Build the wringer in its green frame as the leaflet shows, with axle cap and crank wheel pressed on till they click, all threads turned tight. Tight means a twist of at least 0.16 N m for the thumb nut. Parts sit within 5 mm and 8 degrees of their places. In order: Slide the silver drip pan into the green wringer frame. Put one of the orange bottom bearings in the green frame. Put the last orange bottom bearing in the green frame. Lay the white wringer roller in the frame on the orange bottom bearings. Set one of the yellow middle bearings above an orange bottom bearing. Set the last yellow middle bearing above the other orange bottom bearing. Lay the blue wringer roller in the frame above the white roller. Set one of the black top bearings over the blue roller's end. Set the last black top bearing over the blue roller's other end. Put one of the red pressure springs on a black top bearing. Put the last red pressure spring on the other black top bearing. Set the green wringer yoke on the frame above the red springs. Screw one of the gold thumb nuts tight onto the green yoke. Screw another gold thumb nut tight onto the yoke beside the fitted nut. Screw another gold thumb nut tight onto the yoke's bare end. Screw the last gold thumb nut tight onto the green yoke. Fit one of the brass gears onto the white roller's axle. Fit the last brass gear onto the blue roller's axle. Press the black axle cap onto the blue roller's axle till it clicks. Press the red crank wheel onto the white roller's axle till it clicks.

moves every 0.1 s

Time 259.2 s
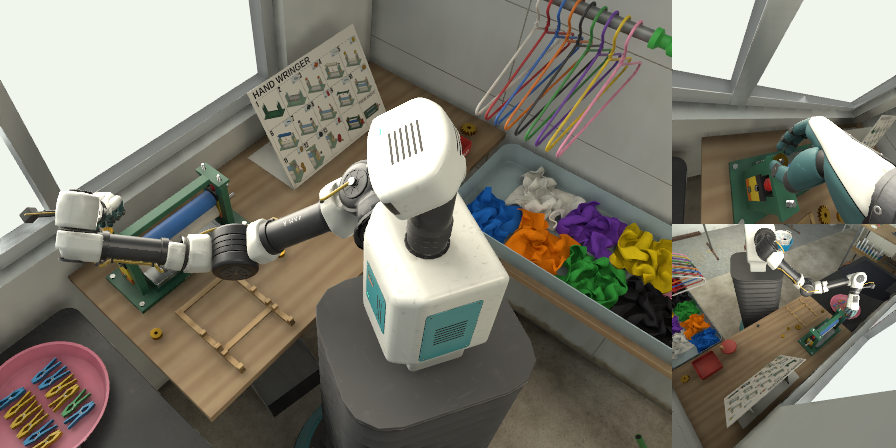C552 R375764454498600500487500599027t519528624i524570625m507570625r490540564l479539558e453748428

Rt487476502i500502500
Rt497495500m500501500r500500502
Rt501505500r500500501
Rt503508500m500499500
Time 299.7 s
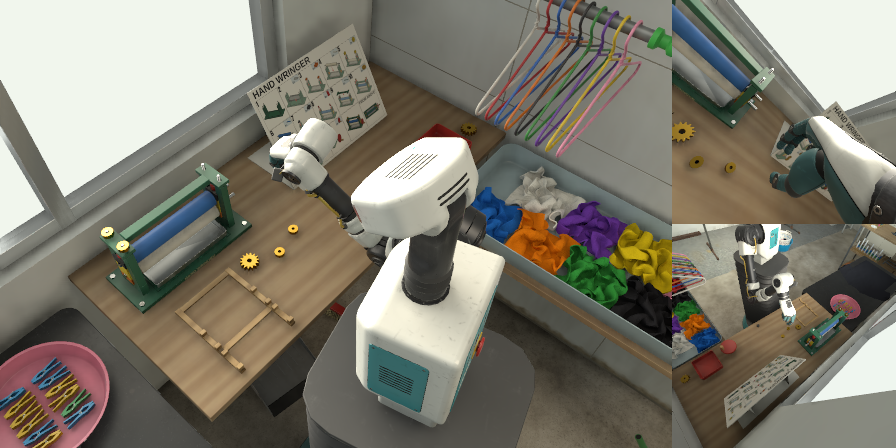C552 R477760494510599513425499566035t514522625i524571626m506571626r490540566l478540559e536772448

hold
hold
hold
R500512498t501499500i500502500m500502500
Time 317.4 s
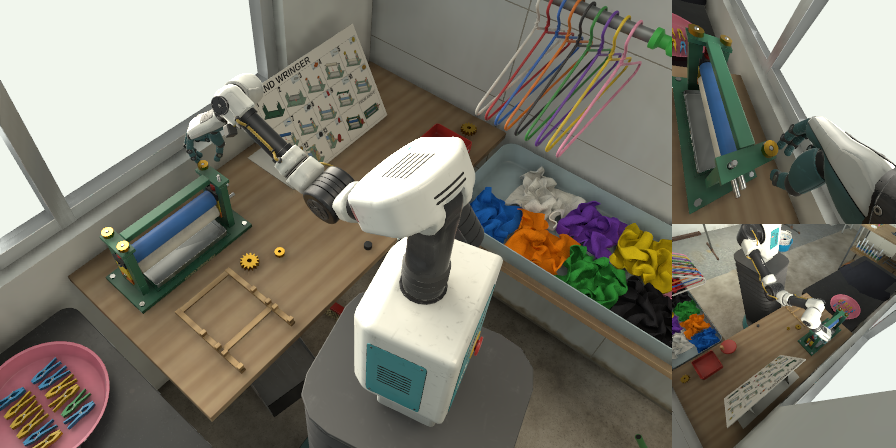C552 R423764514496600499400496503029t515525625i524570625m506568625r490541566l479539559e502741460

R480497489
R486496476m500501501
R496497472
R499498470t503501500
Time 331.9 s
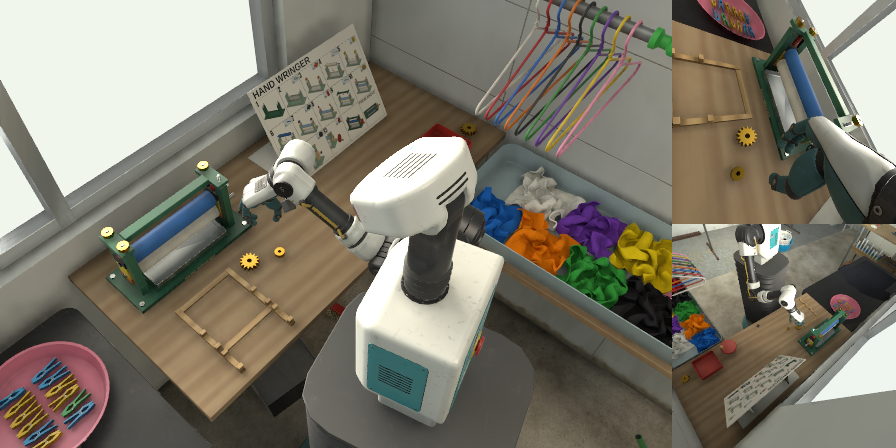C552 R461786479506599511400507494039t515520624i524573625m506573625r490540566l479539560e537775442

R524547484505475507500
R521540487504479507500
R514526491503486505500
R506512495
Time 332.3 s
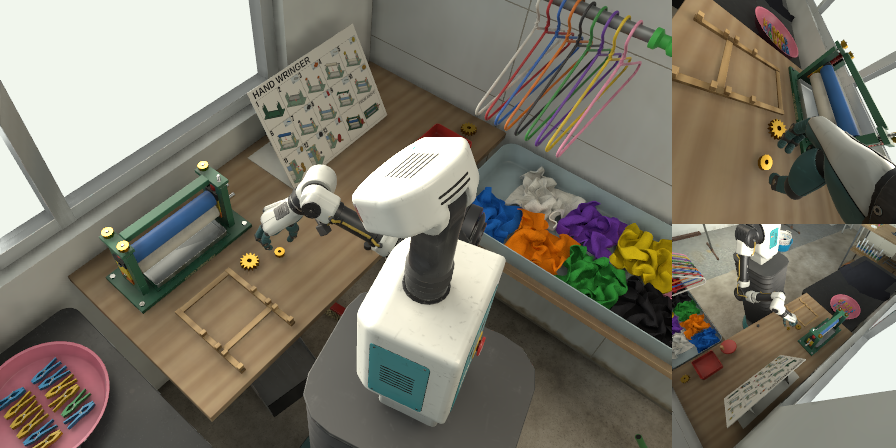C552 R469801475494598516405500468039t515520624i524573625m506573625r490540566l479539560e559777441

hold
R499499499500500500500
hold
hold
hold
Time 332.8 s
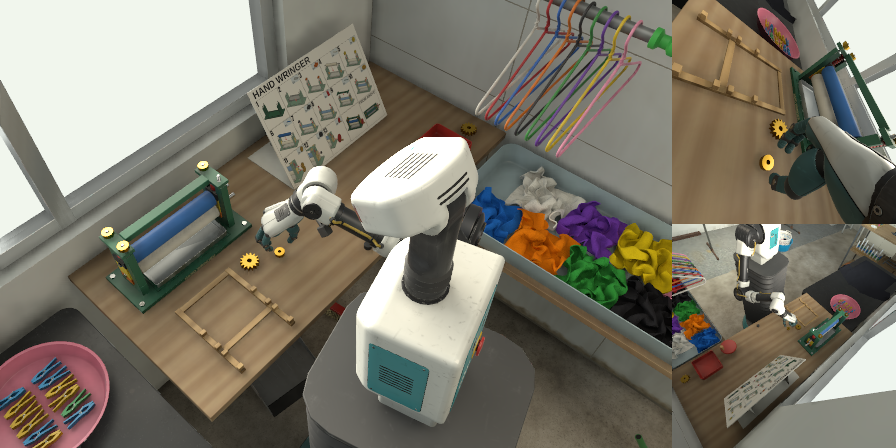C552 R468801474494598516405500468039t515520624i524573625m506573625r490540566l479539560e560777441

hold
hold
hold
R499499499
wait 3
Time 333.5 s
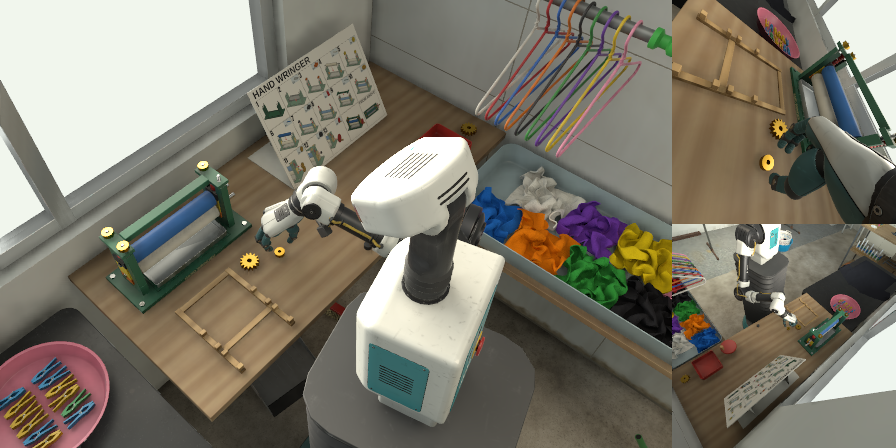C552 R468801474494598516405500468039t515520624i524573625m506573625r490540566l479539560e560777441

R499511500
R498522500
R499524499500500499500
R500517499
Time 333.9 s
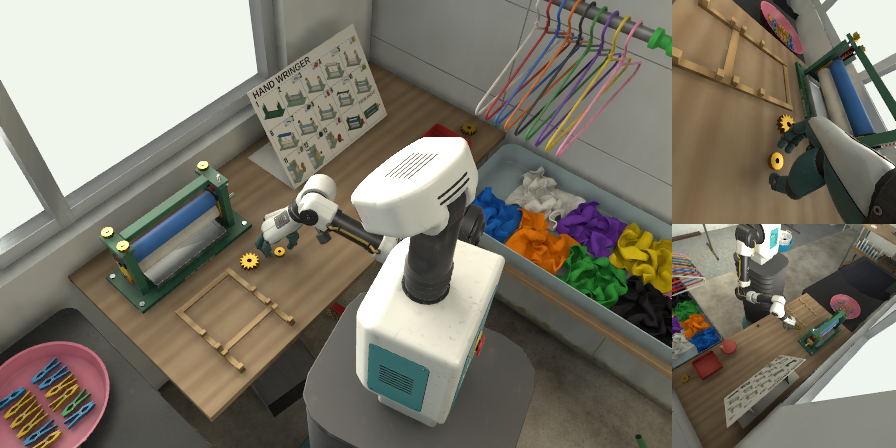C552 R468809475495599516405500468039t515520624i524573625m506573625r490540566l479539560e559778438

R500509499
hold
hold
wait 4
Rt500512500i500489500m500488500
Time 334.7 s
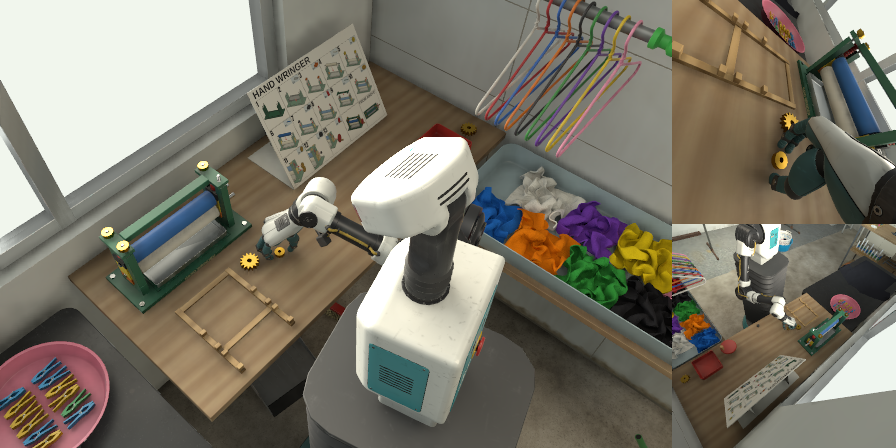C552 R468811475495599516405500468039t515520624i524573625m506573625r490540566l479539560e559779437

hold
R500500499t500502500i500497500m500499500
Rt501509498i499497499m500497498r500500499l500501499
Rt502522492i499492497m499491495r500500497l501500498
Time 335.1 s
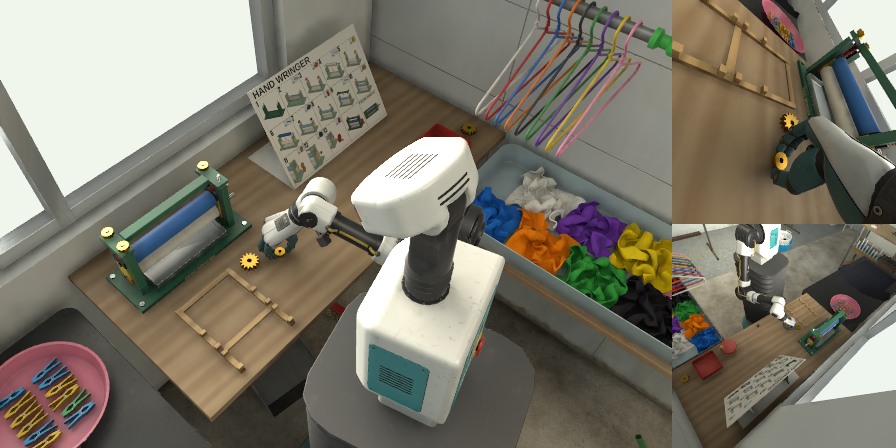C552 R468811475495599516405500468023t515528624i523566625m506566625r490540566l479539559e559779437

Rt504534486i498484495m499483493l501500497
R500495499i498483494r500500497l501500497
R500486499t503529487i498482494m500483493r500500497
R499477499t502527489i498484495m500485494r500500497l501500498
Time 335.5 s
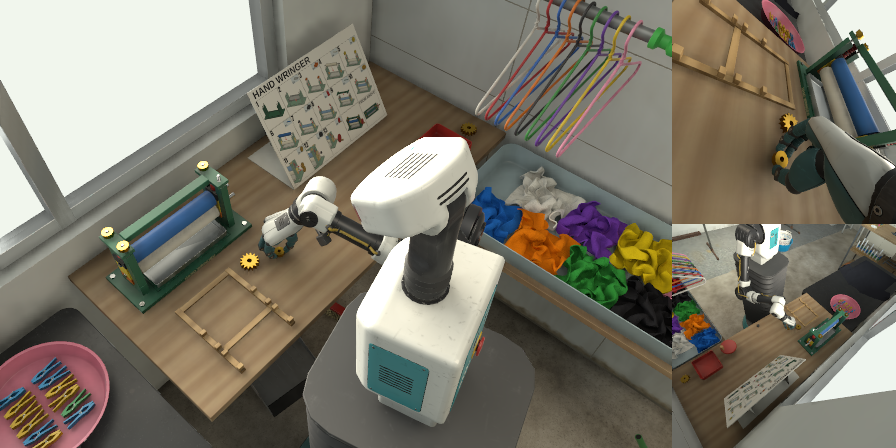C552 R468809475495599516405500468018t516532624i524564625m506564624r490540562l479539556e559778438

R499471499t501520493i498488497m500489496r500500497l500500498
R500476499l500500498
R500486499i498489497r500501497l500501498
Rt502519493i498490496m500490496l500501498
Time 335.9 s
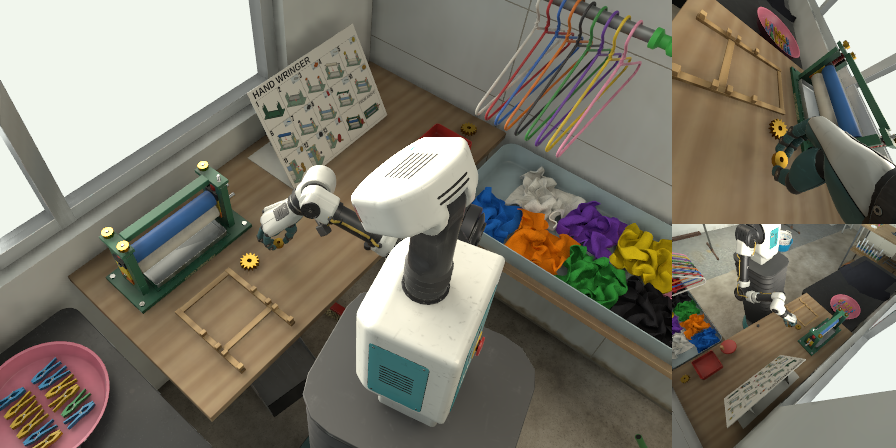C552 R468801475495599516405500468018t515531624i524564625m506564625r490540559l479539553e559777441

R499498499r500501498
Rt502518494i498490497r500501498l500501499
Rt502520493i498489497m499489496l500501499
Rt502521493r500501499
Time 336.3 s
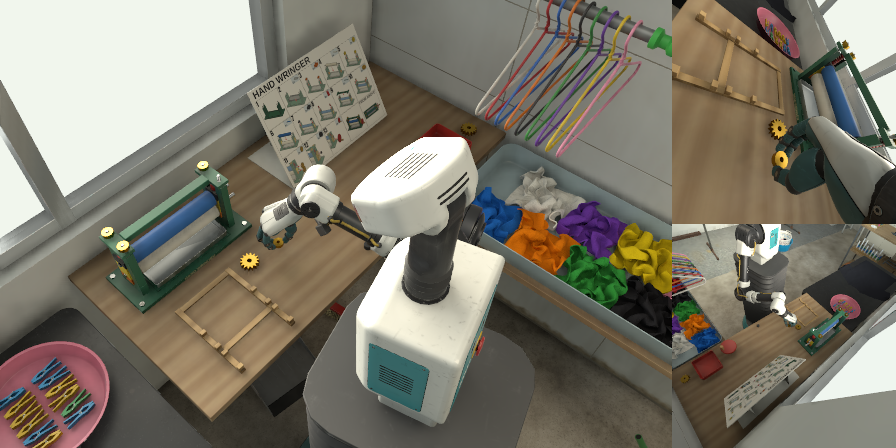C552 R468800475495599516405500468019t515531624i524564625m506564625r490541557l478541552e558777441

Rr499502499l500501499
Rt502521492
hold
hold
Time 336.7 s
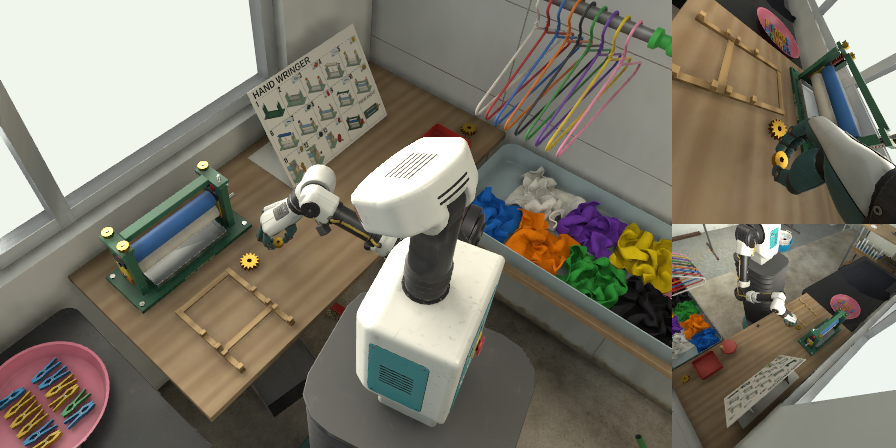C552 R468800475495599516405500468018t515531624i524564625m505564625r490543556l478542551e558777441

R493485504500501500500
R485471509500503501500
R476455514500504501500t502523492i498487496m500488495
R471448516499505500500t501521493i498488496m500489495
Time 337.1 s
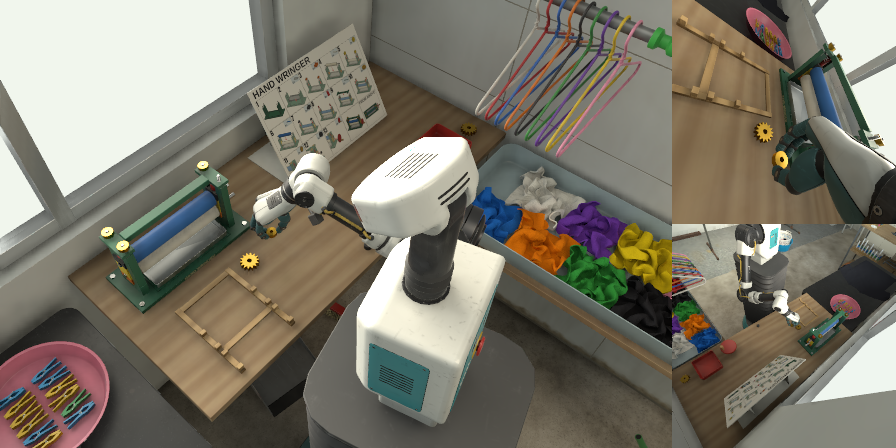C552 R463791478495599516404499471018t515531624i524564625m505564625r490543556l478542551e551775445

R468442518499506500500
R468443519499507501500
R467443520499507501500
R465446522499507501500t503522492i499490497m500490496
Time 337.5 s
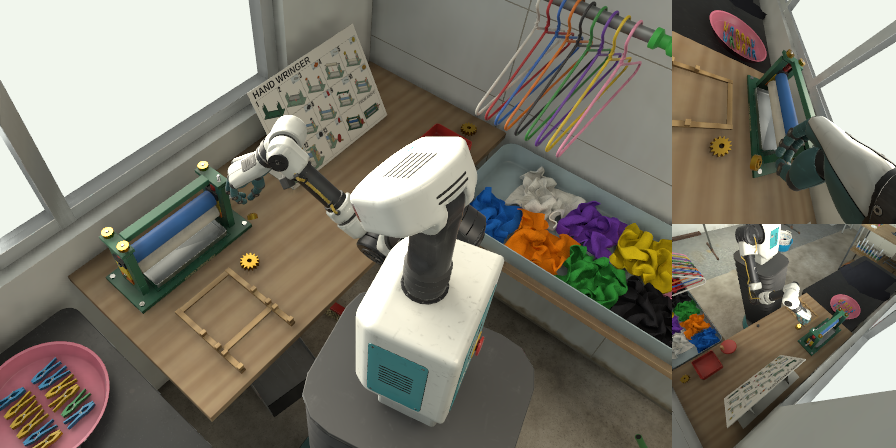C552 R449768486495599515402498480000t515546619i522555622m505555621r490543556l478542551e528767452

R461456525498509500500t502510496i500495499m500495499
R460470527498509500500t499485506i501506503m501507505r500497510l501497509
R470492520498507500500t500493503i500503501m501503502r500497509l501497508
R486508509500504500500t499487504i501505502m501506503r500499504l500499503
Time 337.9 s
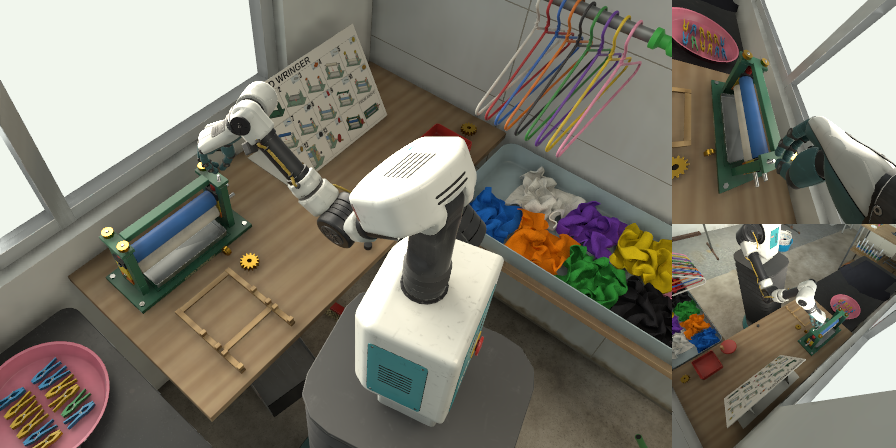C552 R434756496497599511400498491005t515539623i523559624m506558624r490540563l479539557e508754454

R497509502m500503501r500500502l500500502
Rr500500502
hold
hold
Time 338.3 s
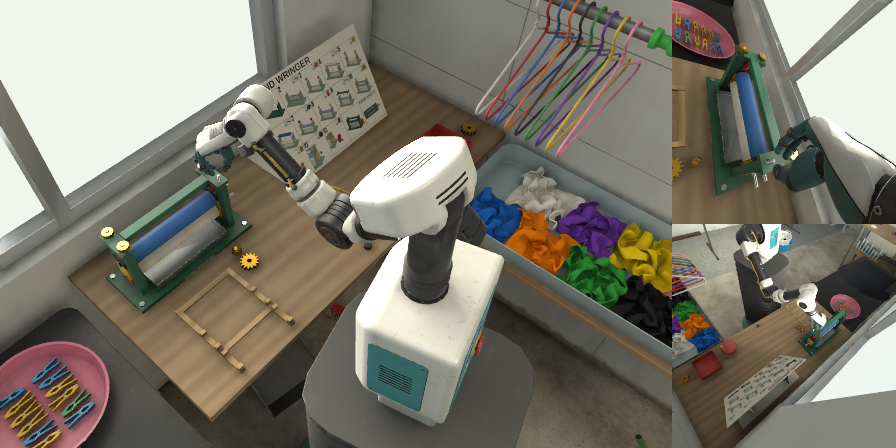C552 R433758497497599512400498493014t515533624i524561626m506561625r490540565l478539559e508754453

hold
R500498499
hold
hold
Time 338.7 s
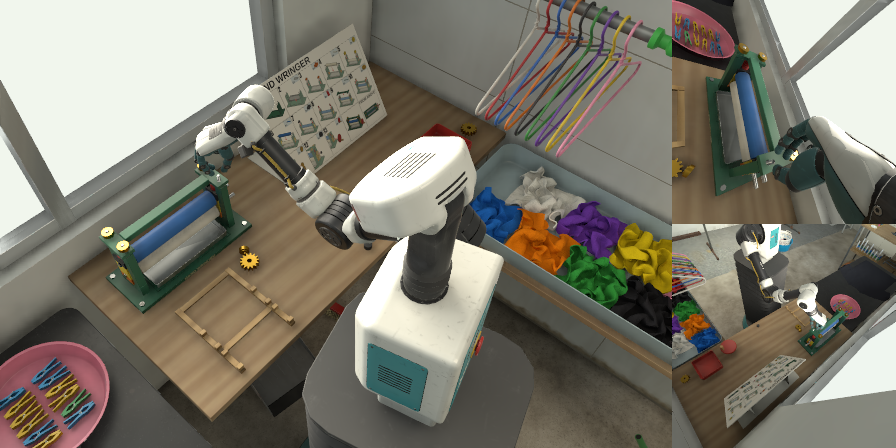C552 R433758497497599512400498493014t515533624i524561626m506561625r490540566l478539559e508754453

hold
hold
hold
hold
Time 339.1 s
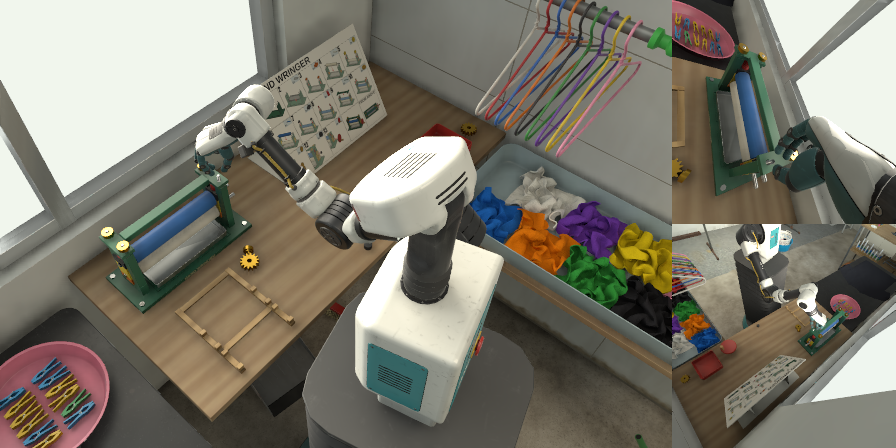C552 R433758497497599512400498493014t515533624i524561626m506561625r490540566l478539559e508754453

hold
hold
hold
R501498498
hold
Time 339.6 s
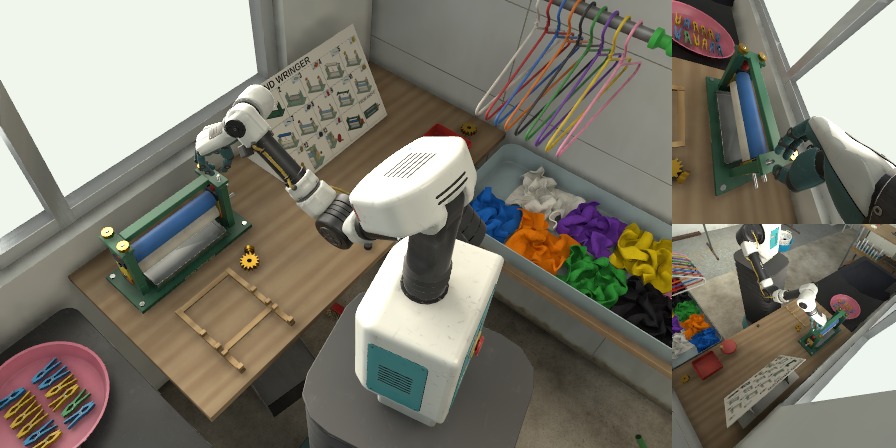C552 R433758497497599512400498493014t515533624i524561626m506561625r490540566l478539559e508754453

R502498498
hold
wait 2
Rt500498501i499502501
Rt500489502i499513502m499493494
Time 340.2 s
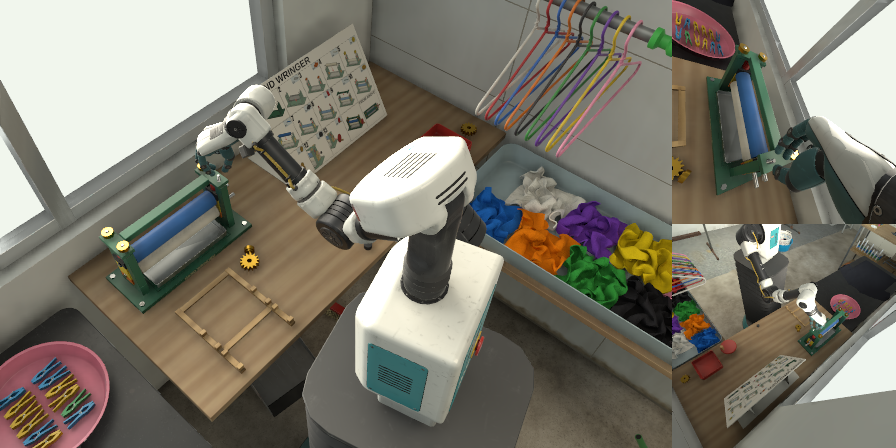C552 R434758497497599512400498493015t515532624i524562626m506561625r490540566l478539559e508755453

Rt500474502i497528502m499482476
Rt500465500i494536499m500483461
Rt500468497i495530496m501491463
Rt500479496i494516495m501500476
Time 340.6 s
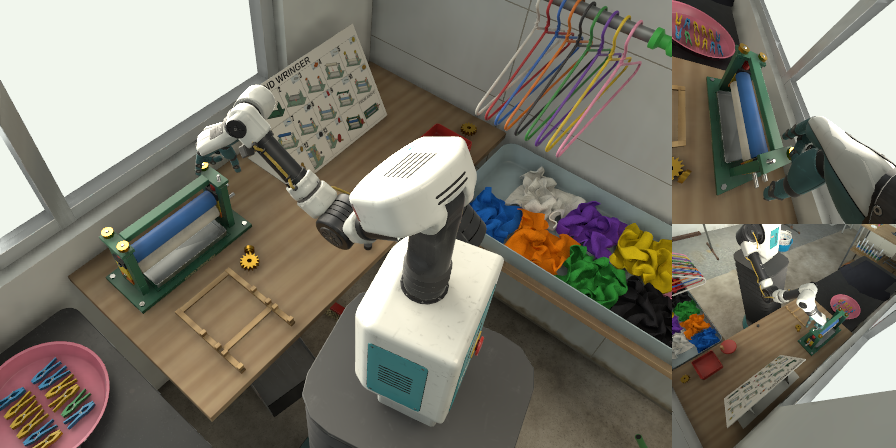C552 R433758497497599512400498493059t515498626i519600626m506542586r490540566l478539559e508755453

Rm500501488
hold
Rm500500498
hold
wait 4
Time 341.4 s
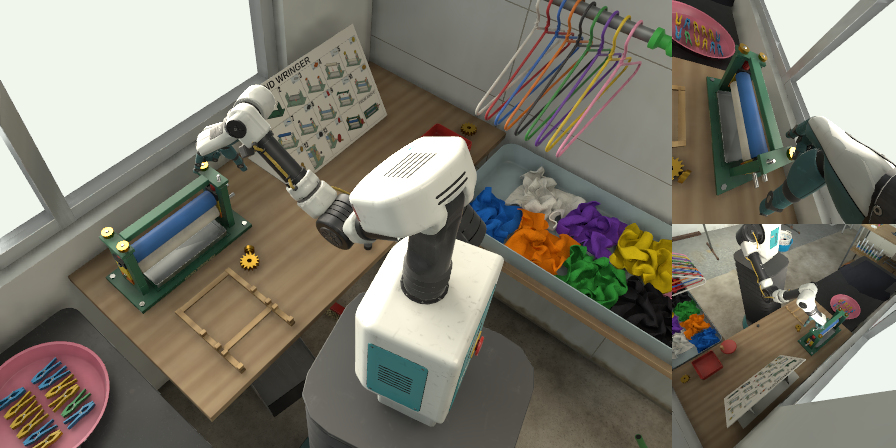C552 R433758497497599512400498493070t515488623i515601625m506543574r490540566l478539559e508755453

R505499488496499501500t500511501i500495500
R511502476491497502500t500517501i500489500
R519512467487496502500t500515501
R524524465484496501500t500513500i500495498
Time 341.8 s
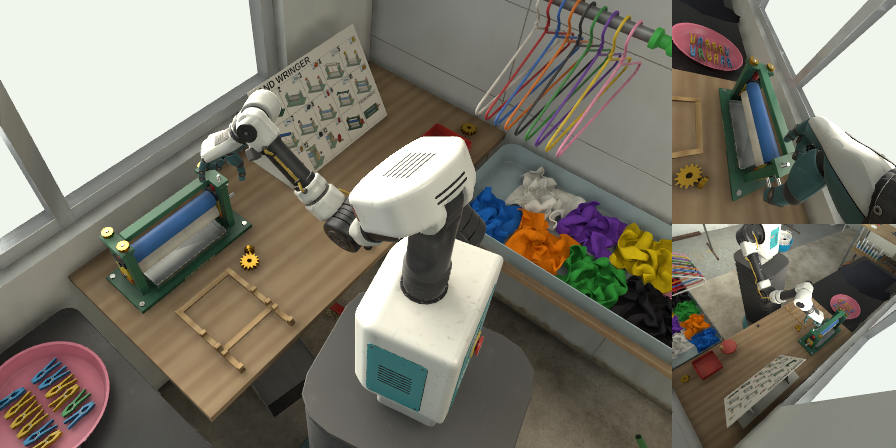C552 R437760489495600502401495490049t515503624i515590626m506543574r490540566l478539559e515759454

R526535467482497500500t500513500i500491499
R526542472481498498500t500513500i500487500
R522548479480498496500t500510500i500487500
R516552485478498495500t500502500i500496500
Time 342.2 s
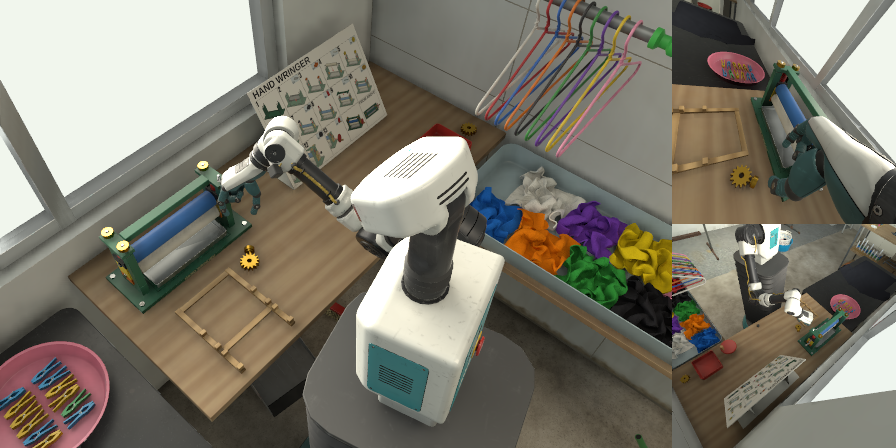C552 R447777477498597476401495487029t515517624i515578625m506543574r490540566l478539559e532767454

R507552494477498495500t501513498i501487498m500500498r500500498l501500499
R500548501478498494500t500502500i500497500m501500500r500500501l501500500
R495537505481498495500t500504500i500495500m501500500r500500501
R494526504486498496500t500496501i499503501m500500501l500500501
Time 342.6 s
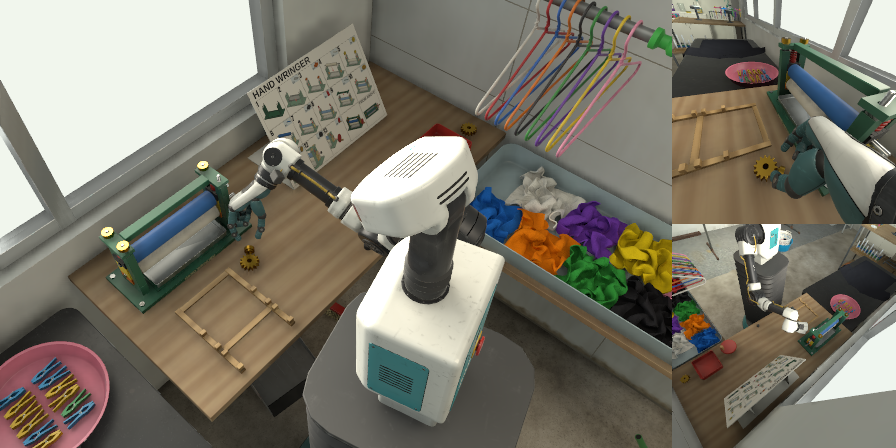C552 R449797476507585447401499486020t515523624i515571625m507543574r490540566l479539559e530765456

R497513502493499498500
R500504500498500499500
Ri500501500
hold
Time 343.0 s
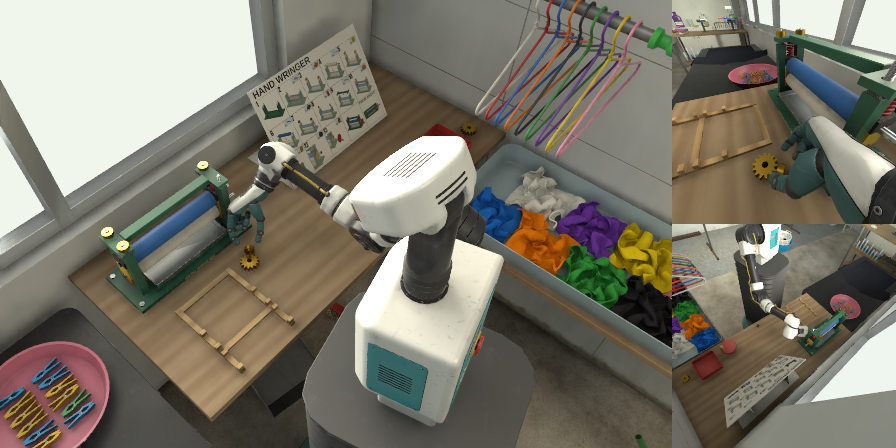C552 R448800476509581442401500485023t515521624i515573625m506543574r490540566l479539560e527763457

hold
hold
hold
R501510499500501500500
R501521499
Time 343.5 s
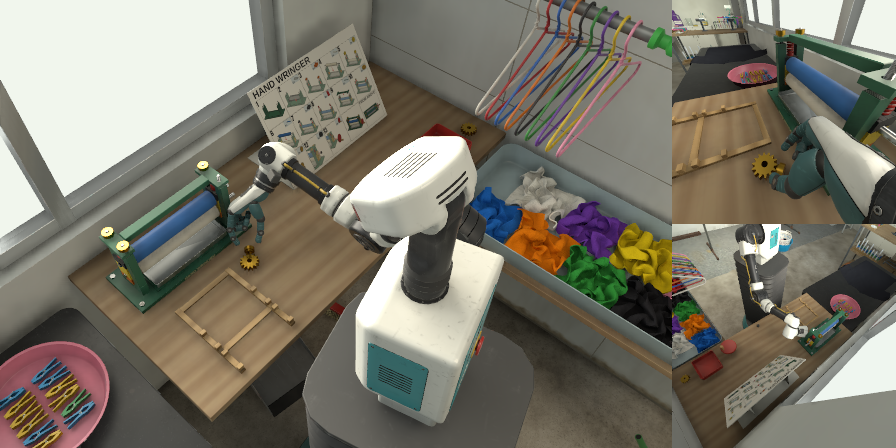C552 R448802477508581442401500485023t515520625i515573625m506543574r490540566l479539560e527763456

R501523499500501500500
R500516499
R500508498
hold
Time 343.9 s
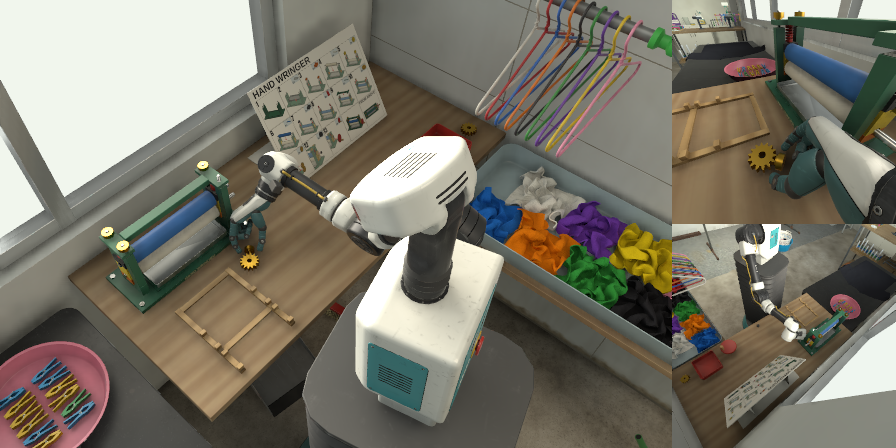C552 R448810477508581442401500486023t515520625i515573625m506543574r490540566l479539560e525764455

hold
R501498499
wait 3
Rt500511500i500489500
Rt500507499i500494499r500500499l500500499
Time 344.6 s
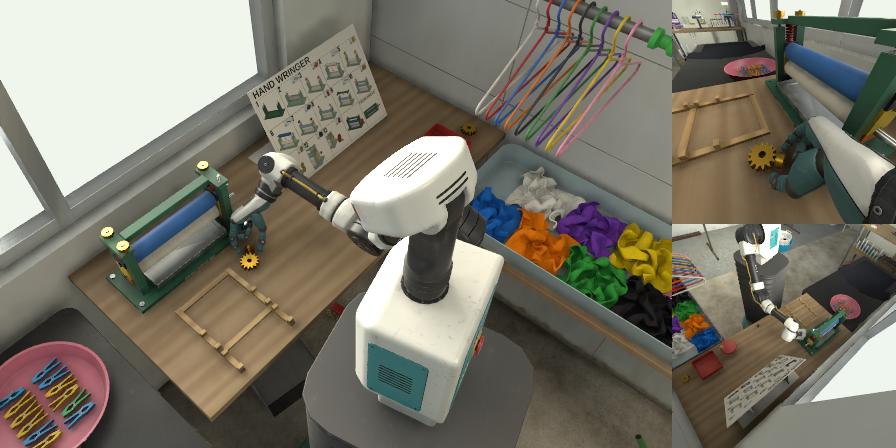C552 R448810477508581442401500486020t515523625i515571626m506543574r490540566l479539560e525764455

Rt500504500i500497500r501500500l501500500
Ri500499500
Rt501510498i502489498m500500499r500500499l500500499
Rt502520494i503480494m500500497r500500497l500500497
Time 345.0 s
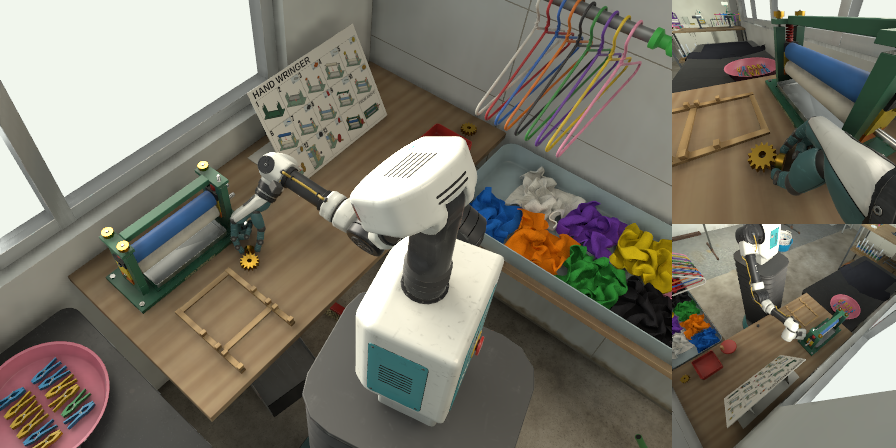C552 R448810477508581442401500486012t515528624i515566625m506543574r491540566l479539559e525764455

Rt503525491i504476491
Rm500500497r500500497l501501497
R500493499i503476491m500500497r500500497
R500485499t502523492m500500497l501501498
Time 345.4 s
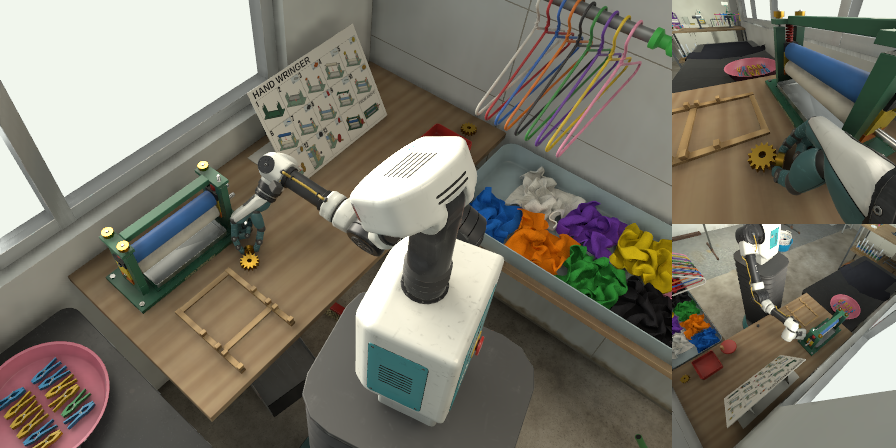C552 R448809477508581442401500486009t515530624i517565625m506544570r491540562l479540556e525764455

R501477499m500500497r500500497l500500498
R501472499
R501476499m500500497r499500497l500500498
R500486499
